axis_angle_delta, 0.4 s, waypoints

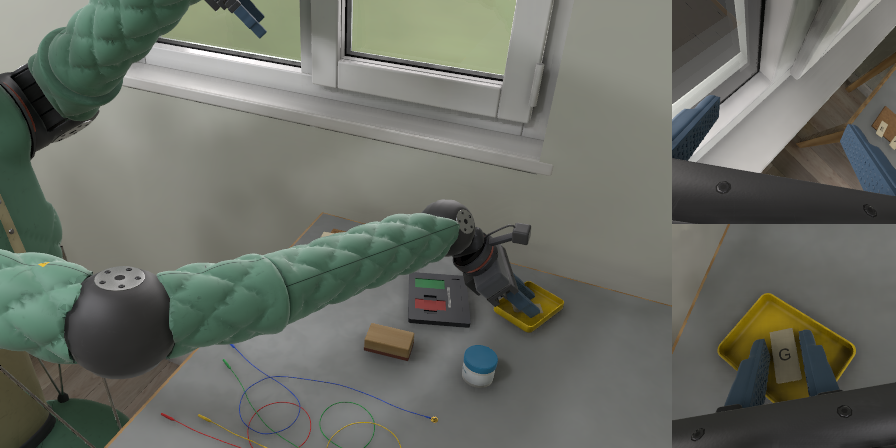R 930 434 20, 65 34 -69, 46 -89 0, 28. L 250 645 326, 53 39 -75, 61 -79 2, 110. Camera 1036 -397 691, -41 72 -56, 87 50 1

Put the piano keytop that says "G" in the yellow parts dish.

right position: -0.3 -0.1 1.9; rotation: 0.62 -0.75 0.22 0.1
left position: 0.0 0.0 0.0; rotation: 0.78 -0.62 0.03 0.1
